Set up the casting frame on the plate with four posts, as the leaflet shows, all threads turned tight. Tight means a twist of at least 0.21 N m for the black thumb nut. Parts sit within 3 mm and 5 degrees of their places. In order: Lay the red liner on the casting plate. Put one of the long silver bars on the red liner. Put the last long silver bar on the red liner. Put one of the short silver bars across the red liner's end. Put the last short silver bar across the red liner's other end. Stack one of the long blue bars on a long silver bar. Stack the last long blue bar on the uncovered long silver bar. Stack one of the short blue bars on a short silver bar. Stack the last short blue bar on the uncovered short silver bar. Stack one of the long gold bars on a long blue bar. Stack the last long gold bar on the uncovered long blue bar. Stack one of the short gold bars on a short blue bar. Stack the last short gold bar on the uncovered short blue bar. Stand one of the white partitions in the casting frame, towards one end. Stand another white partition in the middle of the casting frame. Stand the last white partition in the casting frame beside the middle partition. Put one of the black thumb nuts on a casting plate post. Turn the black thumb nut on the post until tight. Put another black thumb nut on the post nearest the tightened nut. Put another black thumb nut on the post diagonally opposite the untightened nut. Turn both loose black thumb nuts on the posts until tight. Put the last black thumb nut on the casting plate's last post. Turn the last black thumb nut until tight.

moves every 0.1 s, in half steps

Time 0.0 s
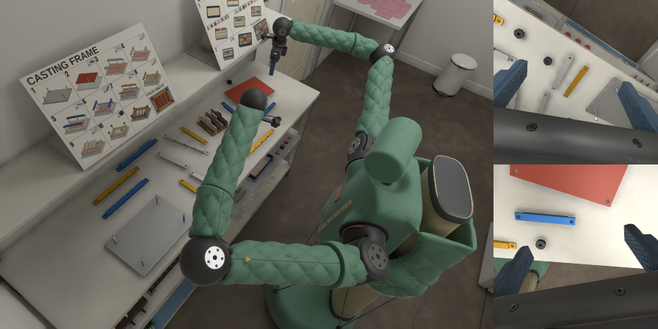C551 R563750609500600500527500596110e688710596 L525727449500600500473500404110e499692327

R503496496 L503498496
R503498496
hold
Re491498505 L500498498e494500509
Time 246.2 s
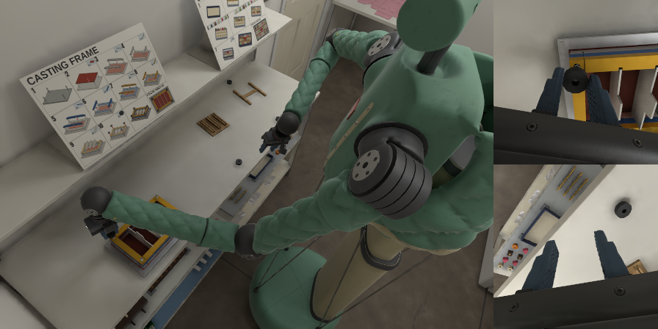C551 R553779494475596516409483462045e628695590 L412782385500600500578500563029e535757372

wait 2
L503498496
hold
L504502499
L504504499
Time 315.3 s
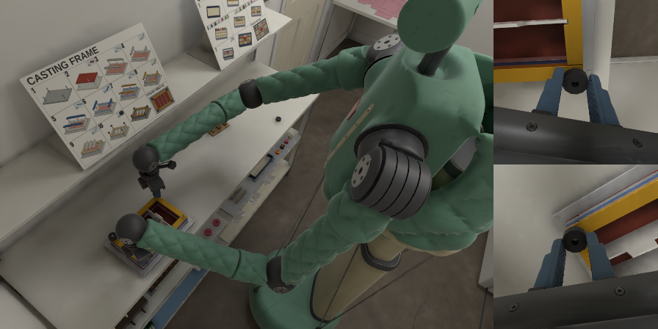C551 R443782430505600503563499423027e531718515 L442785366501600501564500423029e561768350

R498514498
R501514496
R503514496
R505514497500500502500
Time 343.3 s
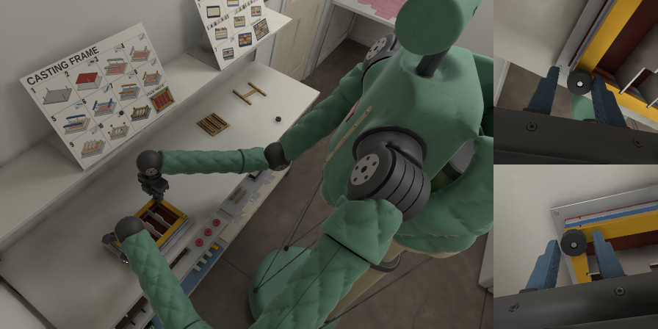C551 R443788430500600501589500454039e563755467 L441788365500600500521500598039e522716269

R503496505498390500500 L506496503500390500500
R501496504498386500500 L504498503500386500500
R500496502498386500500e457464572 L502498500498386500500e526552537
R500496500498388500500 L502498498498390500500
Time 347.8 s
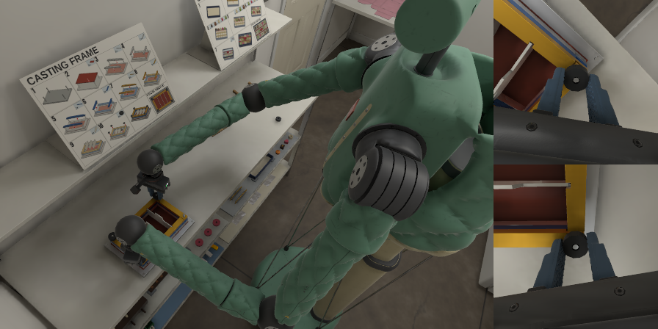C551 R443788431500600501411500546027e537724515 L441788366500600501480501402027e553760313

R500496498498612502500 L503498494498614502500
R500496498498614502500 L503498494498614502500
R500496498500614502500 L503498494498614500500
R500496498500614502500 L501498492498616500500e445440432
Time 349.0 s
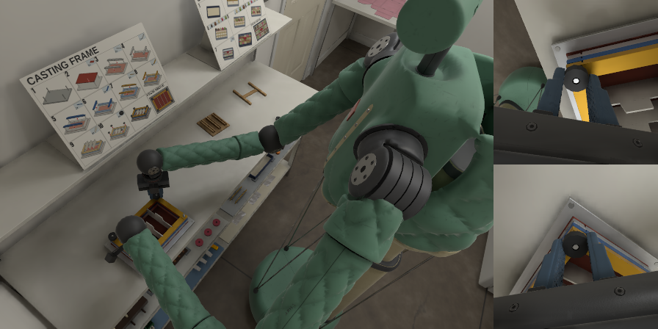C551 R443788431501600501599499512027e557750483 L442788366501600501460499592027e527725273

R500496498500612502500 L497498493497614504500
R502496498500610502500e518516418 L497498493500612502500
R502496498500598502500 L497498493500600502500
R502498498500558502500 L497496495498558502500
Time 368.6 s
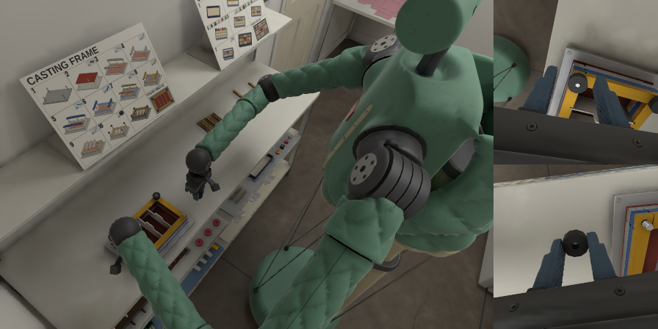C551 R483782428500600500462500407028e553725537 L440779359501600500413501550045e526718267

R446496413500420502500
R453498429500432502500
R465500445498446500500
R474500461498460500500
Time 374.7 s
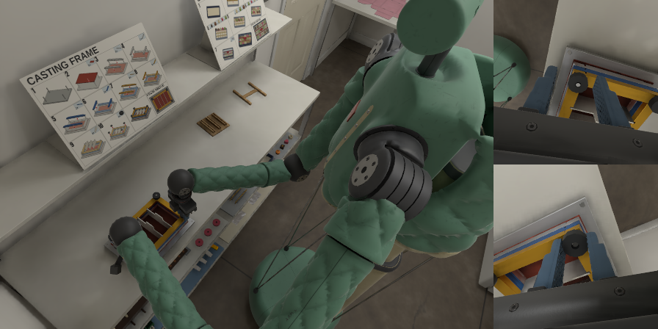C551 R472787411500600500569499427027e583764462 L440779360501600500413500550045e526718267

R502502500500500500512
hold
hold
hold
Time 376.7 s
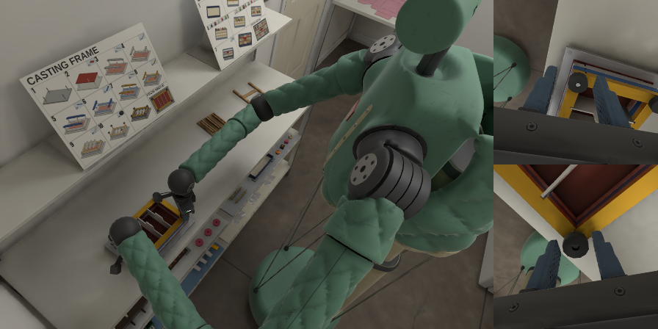C551 R472787411500600500444500583039e546733514 L440779360501600500413500550045e526718267

R502496502500388500500
R502496502500388500500
R502496500498388500500
R502496500498386500500
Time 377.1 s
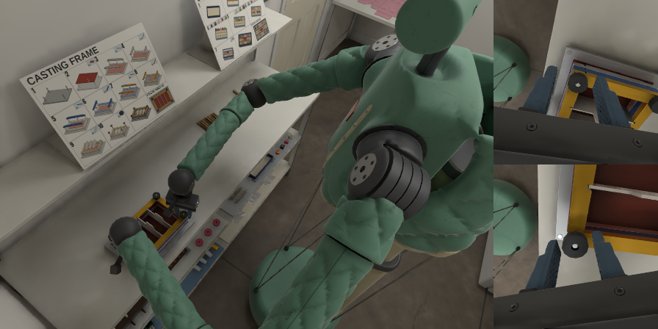C551 R472787411500600500401500512039e536720520 L440779360501600500413500550045e526717267

R502496502500388500500
R502496502500388500500e455442504
R502496500500390500500
R502496500500386500500
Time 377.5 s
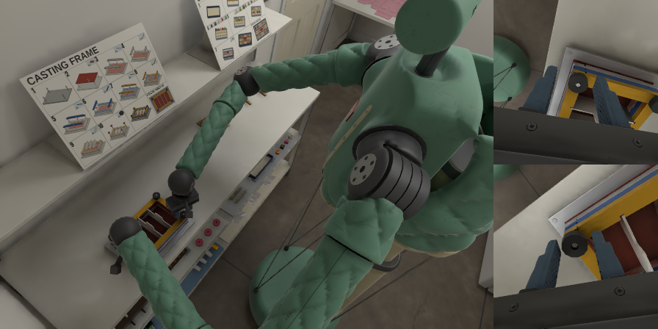C551 R472787411500600500425500434039e527708522 L440779360501600500413500550045e526718267

R504496503500388498500
R504496503498388498500
R502496500498396500496
R502496500500436500500
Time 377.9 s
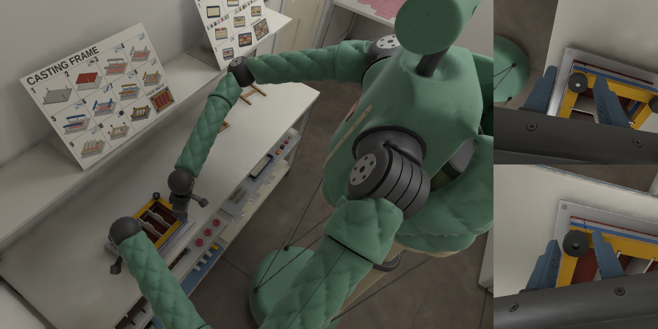C551 R472787411500600500493500400037e521698523 L440779360501600500413500550045e526718267

R504496501500476500500
R504498501500496500496
hold
R502496500500502500496
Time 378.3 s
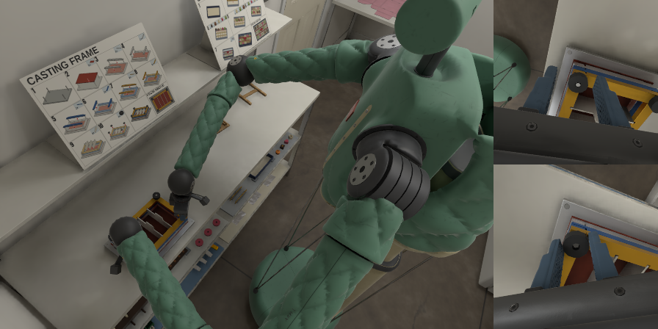C551 R472787411500600500498500400031e520696523 L440779360501600500413500550045e526718267

hold
R502496502500500500496
hold
hold
R502496502500508502500
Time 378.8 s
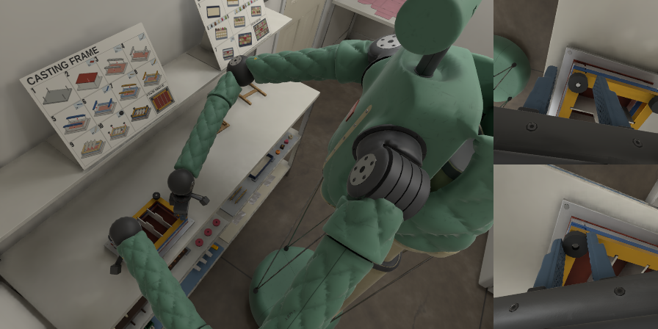C551 R472787411500600500497500400027e520697523 L440779359501600500413500550045e526718267

R502496502500550502500e507518493
R502496502500594500500
R502496502500612500500
R502496502500616502500
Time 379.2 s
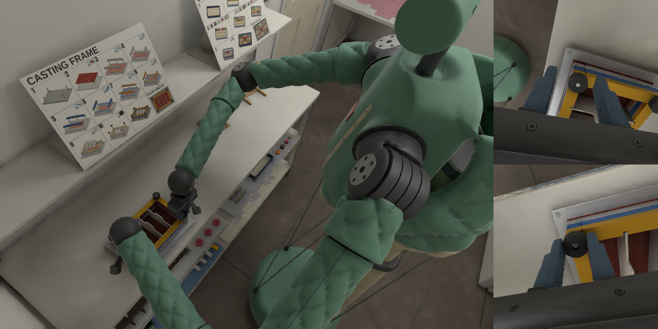C551 R472787411500600500443500418027e525704523 L440779360501600500413500550045e526718267

R502496500500618500500
R502496500500616500500
R502496500500616500500e532554481
R502496500500616500500
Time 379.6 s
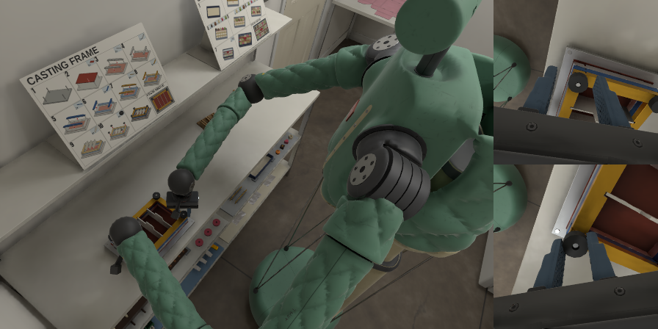C551 R472787411500600500400500503027e533716521 L440779360501600500413500550045e526718267

R502496500500618500500
R502498500500616500500
R502498500500618500500
R500498500500616502500e539554464
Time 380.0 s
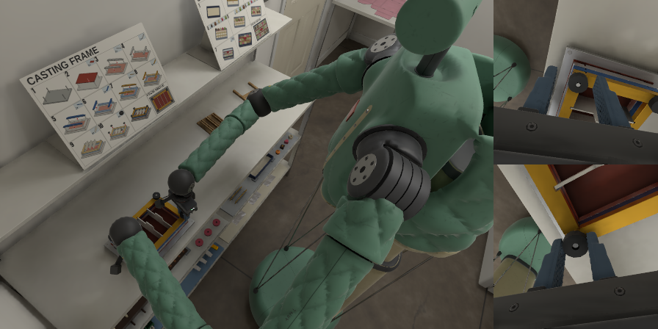C551 R472787411500600500431500572027e543729516 L440779359501600500413500550045e526718267

R500498500500616502500
R500498500500618502500
R500498500500620502500
R500498500498618502500e546552445
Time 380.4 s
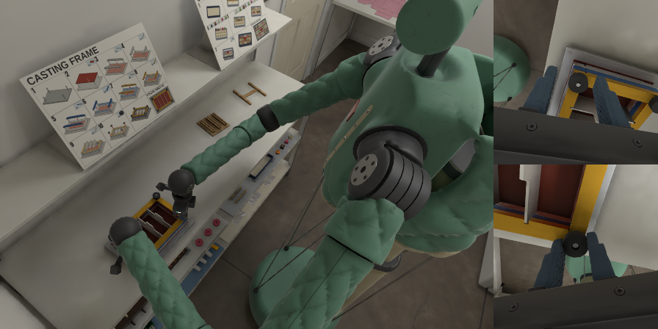C551 R472787411500600501522499598027e553742508 L440779359501600500413500550045e526718267

R500498500500618502500
R500498500500618502500
R500498500498616502500e547548427
R500498500500618502500
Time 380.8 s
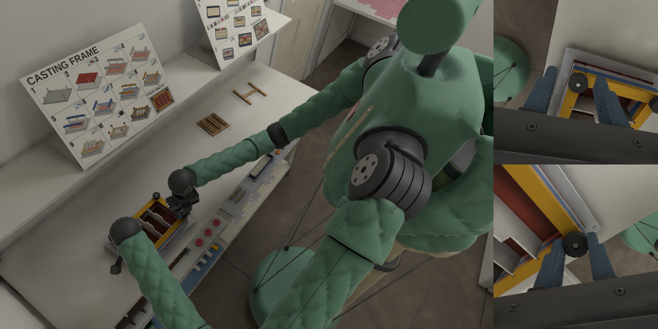C551 R472787411500600500590499544027e565753495 L440779359501600500413500550045e526718267

R500498500500618502500
R500498500500616502500e546534409
R500498500498618502500
R502498500498610502500e539522405
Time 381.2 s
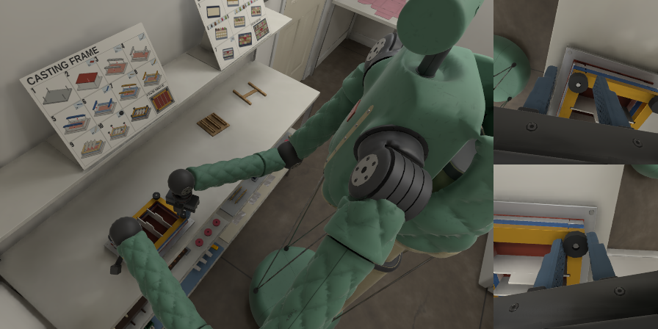C551 R472787411500600500592500460027e577761476 L440779359501600500413500550045e526718267

R502498500500570502500
hold
hold
R502498500500500500500
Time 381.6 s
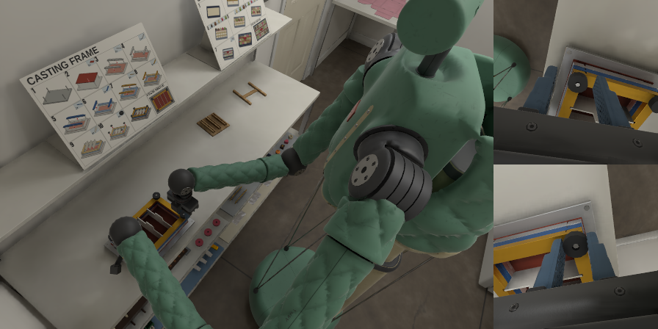C551 R472787411500600500581500442027e581763469 L440779360501600500413500550045e526718267

hold
R502498500500500500512
hold
hold
hold
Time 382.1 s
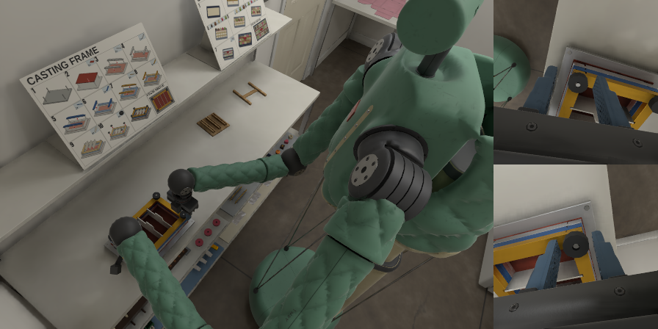C551 R472787411501600500581500442039e581763468 L440779360501600500413500550045e526718267

R502496500500490502500
R502496500500452502500
R502496500500412500500e449476572
R502496502498392500500
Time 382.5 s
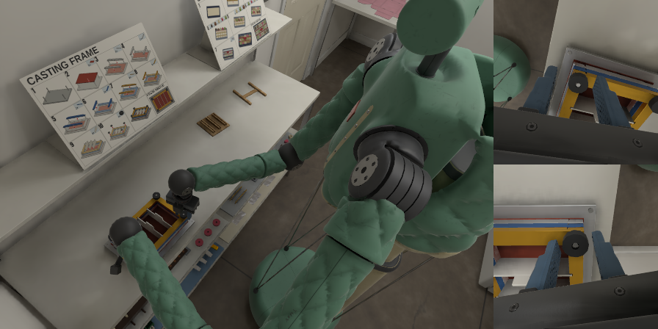C551 R472787411500600501596501473039e576761477 L440779359501600500413500550045e526718267

R502498502498388498500
R502498500498388498500e436458576
R502496500498388500500
R504496503498388500500
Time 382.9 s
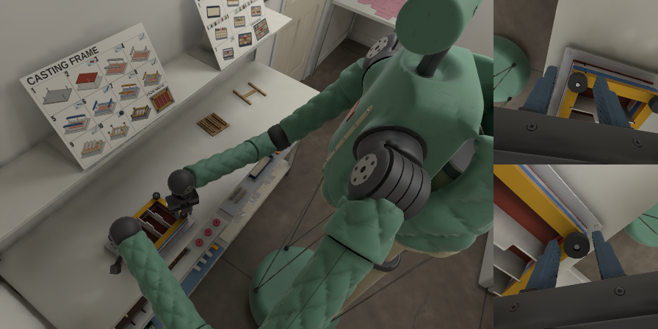C551 R472787411500600500585500553039e565753495 L440779360501600500413501550045e526718267

R504496501498386500500e437444560
R502496500498386500500
R502496502498386498500
R502496500498386498500
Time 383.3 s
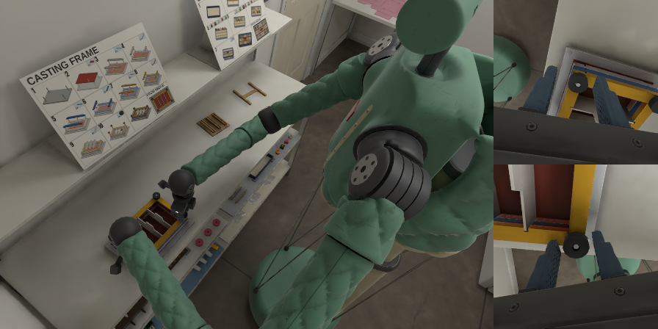C551 R472787411500600500515500599039e553742508 L440779360501600500413500550045e526718267

R502496500498388500500e441440536
R504496501498388500500
R504496503500388500500
R502496500500386500500
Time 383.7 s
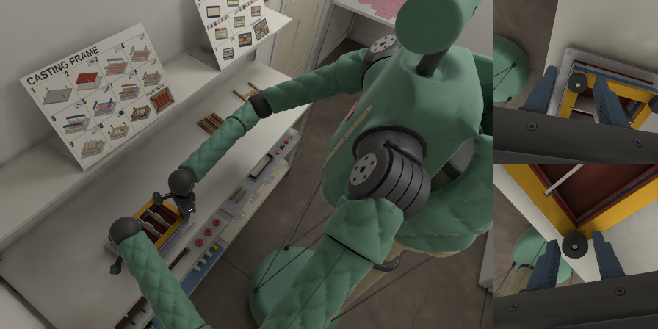C551 R472787411500600500435500576039e543729516 L440779360501600500413501550045e526718267

R502496500498390500500
R502496502498388498500
R504496503500388500500e452440510
R502496502500388500500
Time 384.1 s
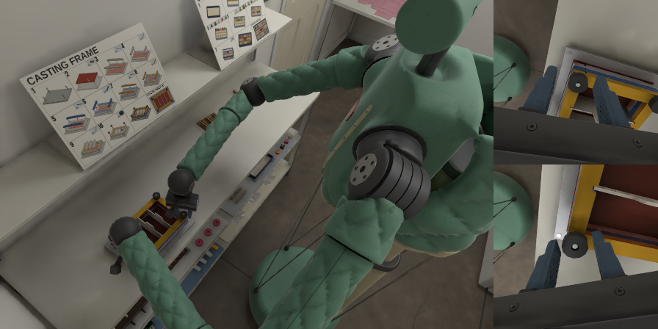C551 R472787411500600500400500504039e534717521 L440779360501600500413500550045e526718267

R502496502500388500500
R502496500498386500500
R504496501498386500500
R502496500500386500500
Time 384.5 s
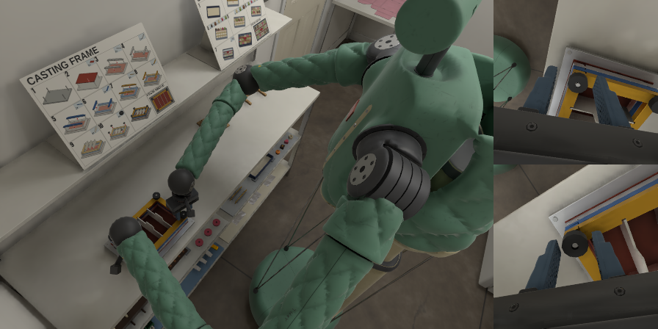C551 R472787411500600500424500435039e526705523 L440779360501600500413500550045e526718267

R502496500500388500500
R502496502500388500500e463448490
R504496503500394500496
R504496501500434500500
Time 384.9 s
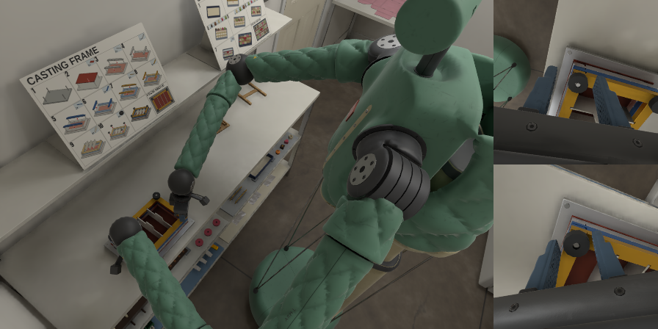C551 R472787411500600500507500400039e519694523 L440779360501600500413500550045e526718267

R504496501500478500500
R502496500498496500496
hold
R504498501500502500496
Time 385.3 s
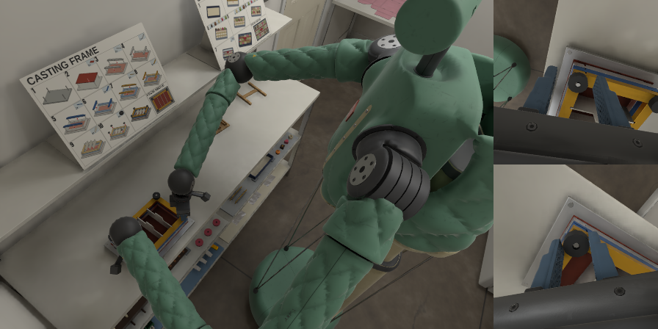C551 R472787411500600500517500401031e518693523 L440779360501600500413500550045e526718267

hold
R502496502500500500496
hold
hold
R502498502500508500500
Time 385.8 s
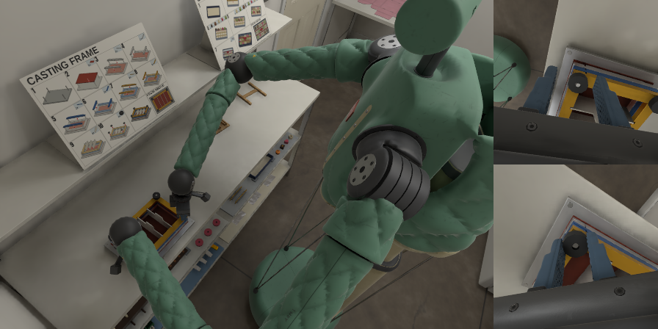C551 R472787411500600500517500401027e518693523 L440779359501600500413500550045e526718267

R502498502500550500500
R502498502500594500500
R502498502500612500500
R502498502500618500500
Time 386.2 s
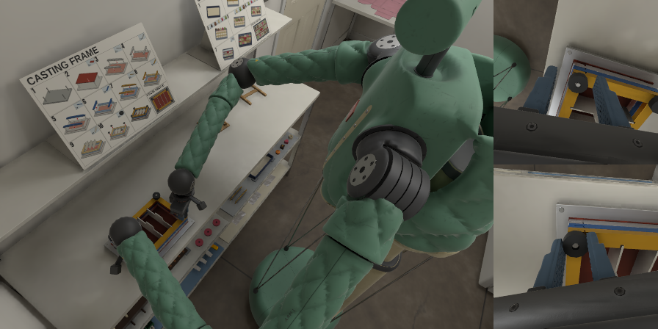C551 R472787411500600500461500408027e523701523 L440779360501600500413500550045e526718267

R502498500500618500500e527550486
R502498500500616500500
R502498500500618500500
R502498500500620500500
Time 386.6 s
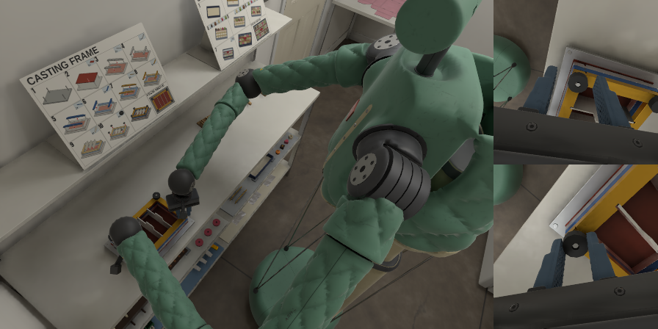C551 R472787411500600500404500473027e531712522 L440779360501600500413500550045e526718267

R502498500500616500500
R502498500500614500500
R500498500500616500500e536556470
R500498500500618500500
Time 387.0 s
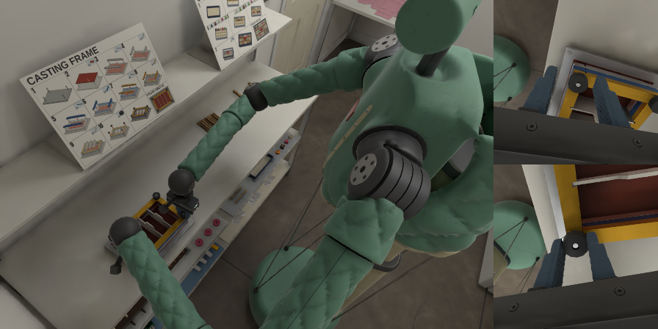C551 R472787411500600500418500557027e540725518 L440779360501600500413500550045e526718267

R500498500500616500500
R500498500500616502500
R500498500500618502500e542556455
R500498500500616502500
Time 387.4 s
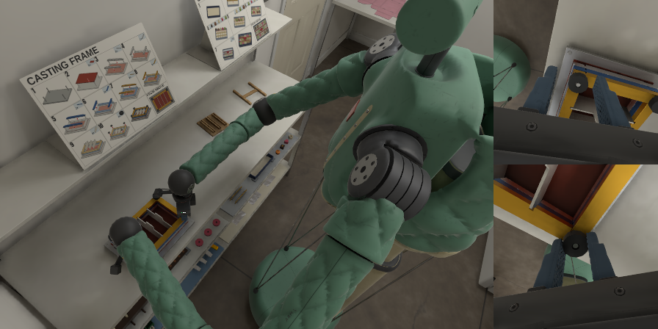C551 R472787411500600500481500598027e550738511 L440779359501600500413500550045e526718267

R500498500500618502500
R500498500500616502500e547552439
R500498500500618502500
R500498500500620502500
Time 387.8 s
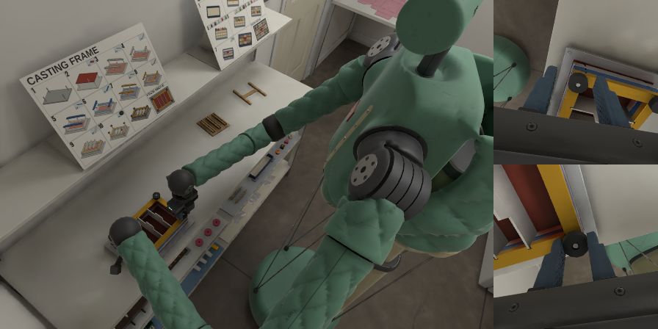C551 R472787411501600500563499577027e562750499 L440779359501600500413500550045e526718267

R500498500500618502500e548544421
R500498500500618502500
R500498500500618502500
R502498500500610502500e542530410
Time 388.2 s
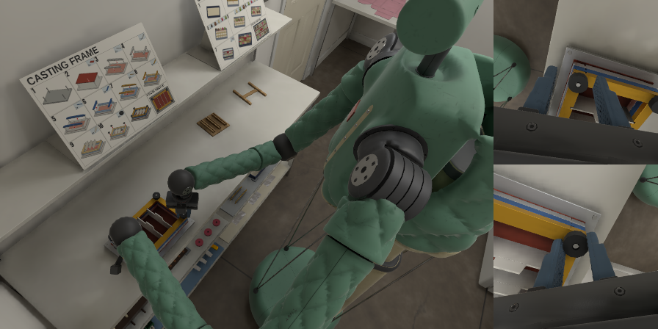C551 R472787411501600500599499488027e574759481 L440779359501600500413500550045e526718267

R502498500500568502500
hold
hold
hold
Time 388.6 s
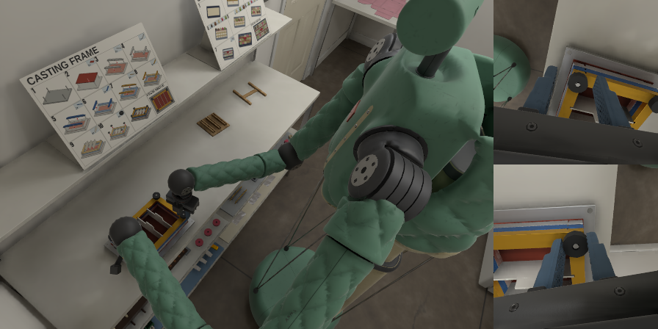C551 R472787411500600500591500459027e578762475 L440779360501600500413500550045e526718267

R502498500500500500512
hold
hold
hold
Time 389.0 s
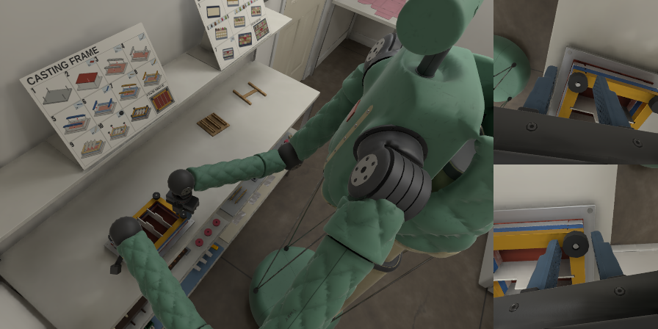C551 R472788411501600500591500459039e578762475 L440779360501600500413500550045e526718267

R502496500500492502500
R502496500498454502500
R502496502498412500500e450470568
R502498502500392500500
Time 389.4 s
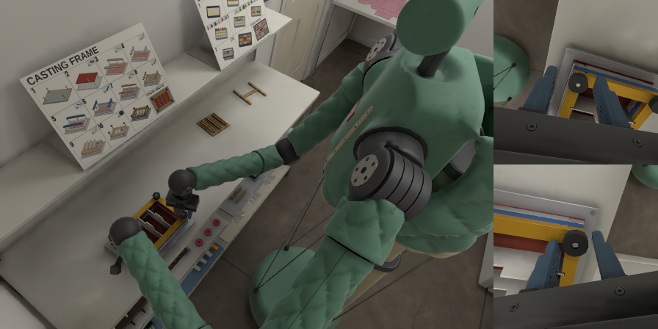C551 R472787411500600500600500492039e574759482 L440779359501600500413500550045e526718267

R501498504500386500500
R504498501498386498500e435452572
R502496500498388498500
R502496500498388500500
